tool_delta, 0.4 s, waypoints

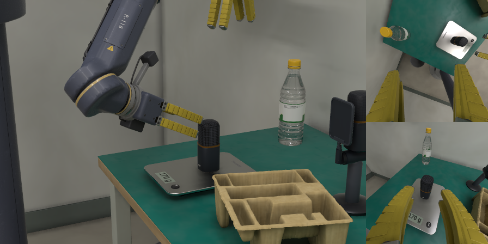R -4 373 1143, 66 46 59, 67 0 -74, 60. L 114 209 1367, 0 100 0, -53 0 -85, 110. Camera 1270, 0 31 95, 100 1 0

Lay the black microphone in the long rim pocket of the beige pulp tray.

R497500587499500501499 L500500500
